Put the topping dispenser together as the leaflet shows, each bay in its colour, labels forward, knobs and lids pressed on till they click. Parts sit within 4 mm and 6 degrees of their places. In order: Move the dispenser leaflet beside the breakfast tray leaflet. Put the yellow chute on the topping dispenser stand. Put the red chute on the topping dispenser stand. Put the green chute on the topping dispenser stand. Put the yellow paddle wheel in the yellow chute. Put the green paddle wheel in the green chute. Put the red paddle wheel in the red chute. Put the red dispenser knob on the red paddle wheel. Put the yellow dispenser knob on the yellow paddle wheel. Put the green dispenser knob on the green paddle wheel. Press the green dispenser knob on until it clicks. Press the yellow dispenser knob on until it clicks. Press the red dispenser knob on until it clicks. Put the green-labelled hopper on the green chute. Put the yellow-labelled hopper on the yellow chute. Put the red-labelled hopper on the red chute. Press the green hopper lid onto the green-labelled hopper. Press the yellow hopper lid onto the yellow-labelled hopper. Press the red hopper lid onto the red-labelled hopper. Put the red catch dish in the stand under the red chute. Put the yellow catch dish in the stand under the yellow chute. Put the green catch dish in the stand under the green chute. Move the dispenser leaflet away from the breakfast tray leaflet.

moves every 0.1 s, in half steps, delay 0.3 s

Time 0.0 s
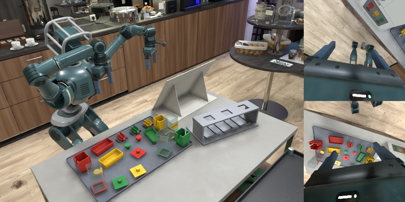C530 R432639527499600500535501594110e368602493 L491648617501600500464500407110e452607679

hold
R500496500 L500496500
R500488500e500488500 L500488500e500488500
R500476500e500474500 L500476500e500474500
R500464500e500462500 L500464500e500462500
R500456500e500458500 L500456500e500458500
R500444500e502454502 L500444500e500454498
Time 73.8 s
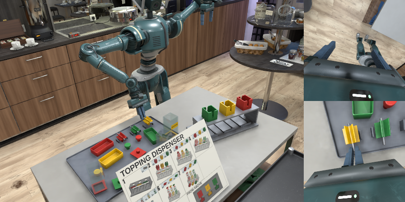C530 R478698543525592470424500436006e404608579 L592603691501600500435500424110e591577761

R595428486500508500500
R601430485500508498500
R605430485500508498500
R605430485500508500500
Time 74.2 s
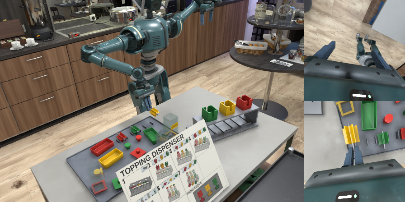C530 R490682541523592469421499438006e406609577 L592603691501600500435500424110e591577761

R605432485500508500500e598500445 Le500500500
R607434485500508500500
R611440484498508500500
R615452484500508500500
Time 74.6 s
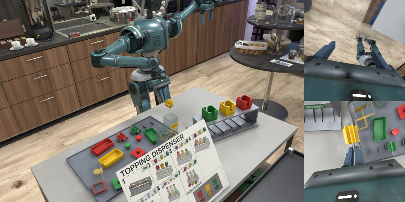C530 R511668538521592468418499443006e422613565 L592603691501600500435500424110e591577761

R617466483500508498500
R621476483500508498500
R623488483498508498500
R623496483498508500500
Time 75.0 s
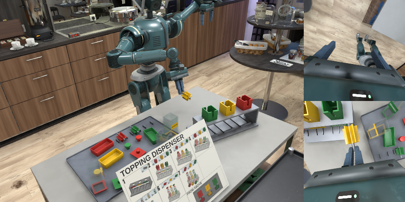C530 R534656535519593467415499448006e446611556 L592603691501600500435500424110e591577761

R623500481498510500500
R619502481498510498500
R607502483498508498500
R591504485498506498500
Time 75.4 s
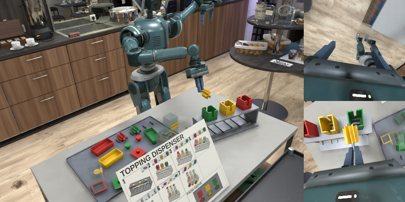C530 R560654532517593466412499453006e472611556 L592603691501600500435500424110e591577761

R565512488
R541522491498502498500
R519524494
R507520495
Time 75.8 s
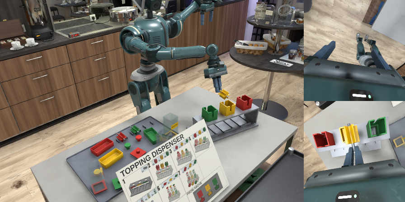C530 R581654529515593465409499458006e498610565 L592603691501600500435500424110e591577761

R502514498
hold
R500504500
hold
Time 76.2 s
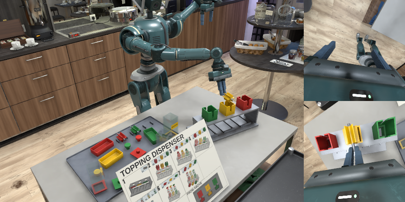C530 R585659528515592464409499459006e504611569 L592603691501600500435500424110e591577761

hold
hold
R498508496
R495518495
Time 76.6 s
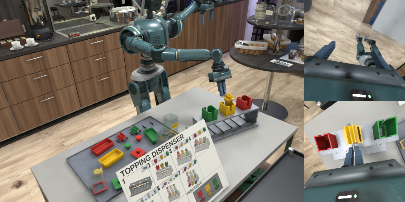C530 R585659528516592464409499459006e504612569 L592603691501600500435500424110e591577761

R495530495
R500536498
R500540500
R500542502
R500540500
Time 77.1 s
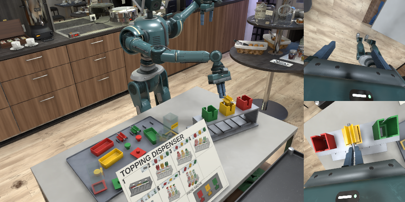C530 R585663528516592465409500459006e504614569 L592603691501600499435500424110e591577761

R500536500
R500522500
R500512500
hold
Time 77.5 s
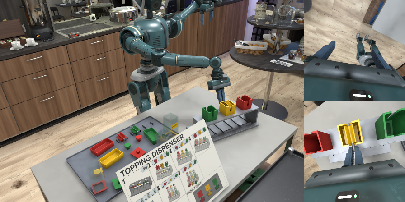C530 R585671528516592465409499459006e504618569 L592603691501600499435500424110e591577761

hold
hold
R500502500500500500514
hold
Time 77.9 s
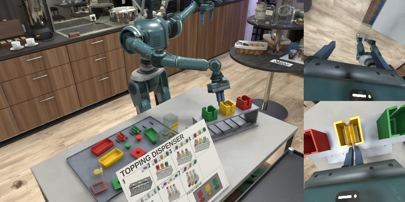C530 R585675528516592464409500459006e504619569 L592603691501600499435500424110e591577761

hold
hold
R497488504
R489470511
R468466514502500502500
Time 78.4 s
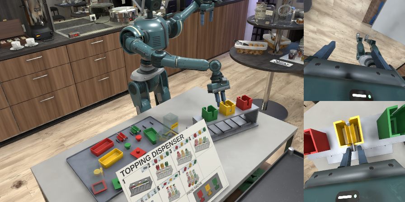C530 R585675528516592464409500459020e504619569 L592603691501600500435500424110e591577761

R435478512504498501500
R406496506506494501500e399494450
R387508500506492503500e379494455
R379516499506492503500
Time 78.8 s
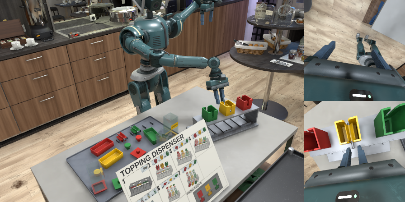C530 R582670530515592465409499459020e500617566 L592603691501600499435500424110e591577761

R377518499506492503500
R375520500506492503500
R375520500506492503500
R375520500507492505500
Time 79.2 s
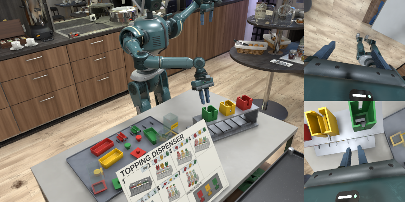C530 R560671530516594469411500455020e477617557 L592603691500600500435500424110e591577761

R377518499507492505500
R377518499506492503500
R377518499506494503500
R377518499506494503500
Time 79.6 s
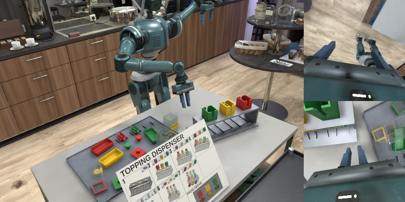C530 R534675530515595473414500449020e452617556 L592603691501600499435500424110e591577761

R377518499507492505500
R375516500507492505500
R377516499506492503500
R377518499506492503500
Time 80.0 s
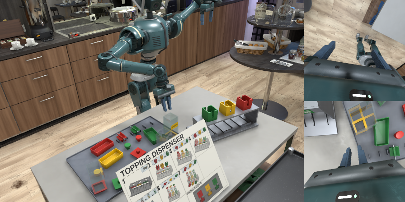C530 R509678529514596478416500445020e429615561 L592603691501600499435500424110e591577761

R381518499504492503500
R389516500505494505500
R403514500504494503500
R425518499502496504500
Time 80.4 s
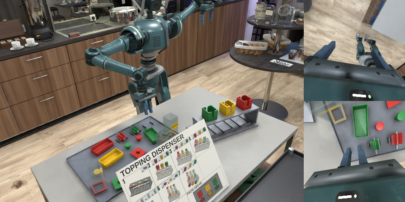C530 R483682529513598483420501440020e411611572 L592603691501600499435500424110e591577761

R450528500502498502500
R474530499
R490524499
R498518500500500502500
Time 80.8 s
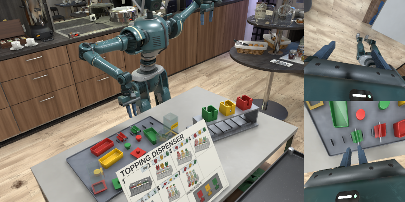C530 R463685528512598486422500437020e402607581 L592603691501600499435500424110e591577761

R500510500
R500506500
R500504500
hold
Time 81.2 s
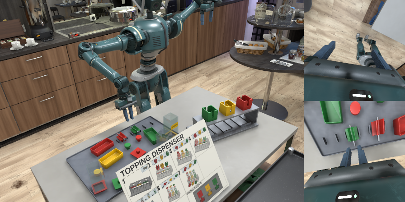C530 R460691529511599487423500437020e402606581 L592603691501600499435500424110e591577761

hold
hold
R502512500500498500500
R502526500
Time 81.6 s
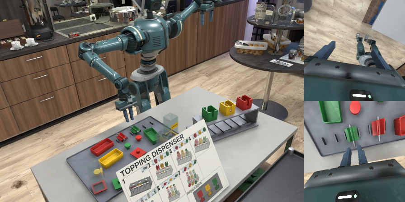C530 R460692529511599487423500437020e402606581 L592603691501600499435500424110e591577761

R500538500500498500500
R500540498
R500536500
R500528500
R500518500
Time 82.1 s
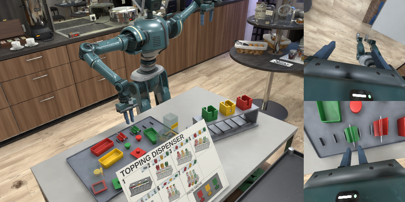C530 R460696528511599487423500436020e404607579 L592603691501600499435500424110e591577761

R500512500
hold
hold
hold
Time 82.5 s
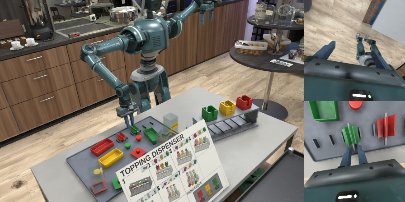C530 R460702528511599487423500436020e406608577 L592603691501600499435500424110e591577761

R500500500500500500480
hold
hold
hold
hold
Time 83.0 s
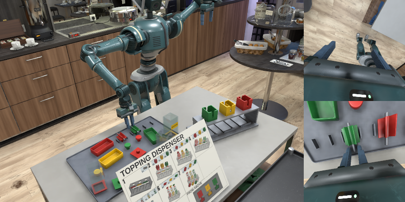C530 R460703528511599487423500436020e406609577 L592603691501600499435500424110e591577761

hold
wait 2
R500478500
R502454500e482496518 Le500498500
R508434499
